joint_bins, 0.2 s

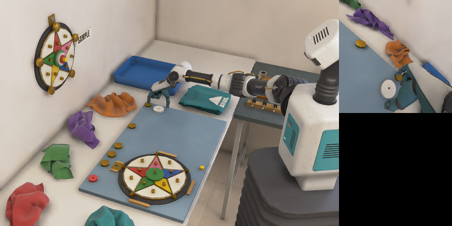R joints 16 62 54 67 -50 -14, 400 -732 855, 0 0 -100, 93 -36 0, 54, tips 15 0 125, 15 94 126, 6 43 74, -10 40 66, -21 39 59. Torso joints 352. Base. Camera 621 958 1938, -14 -82 -55, -99 13 5

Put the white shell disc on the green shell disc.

124 127 129 128 131 130 128 128 131 128 128 125 128 128 128 128 128 128 128 128 128 128 128 128 128 128
